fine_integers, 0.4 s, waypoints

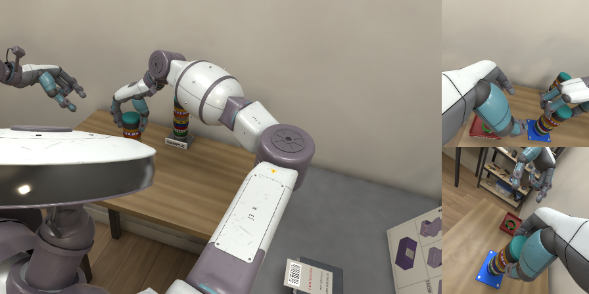R 650 361 166, -1 -1 -100, -25 97 0, 49, tips 21 22 153, 31 92 154, 6 91 154. L 567 508 232, 36 -61 -71, -84 -54 4, 44, tips 22 -14 153, 21 -102 155, 8 -54 92. Camera 16 -301 792, 71 36 -61, 53 -84 12
64987,36090,16554,3977,-31096,87,4903,2127,2193,15307,3055,9151,15449,553,9120,15420,56707,50757,23152,22769,-12174,9105,4352,2187,-1423,15320,2119,-10220,15492,842,-5409,9245

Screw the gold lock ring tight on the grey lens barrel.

65072,36203,16465,-4894,-30969,45,3440,2352,4721,14815,2939,7493,15146,577,8384,15229,56718,50799,23104,22775,-12168,9096,4375,2145,-1431,15323,2119,-10200,15492,843,-5446,9208
